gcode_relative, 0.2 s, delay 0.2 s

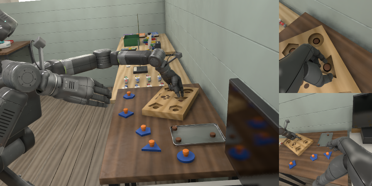R 461 -21 1096, -24 73 -64, 96 29 -2, 96, tips 15 -12 123, 21 106 124, 4 106 125, -13 107 122, -28 104 102. L 621 525 877, 38 -36 -85, -15 -93 33, 18, tips 15 -24 124, 15 -71 126, 7 -43 74, -10 -41 66, -21 -39 59. Camera 878 -621 1377, -36 85 -38, 93 35 -8

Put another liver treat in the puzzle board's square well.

T2 G91 G1 X2.6 Y-4.9 Z4.3 A0.0 B0.0 C0.0 S18.3
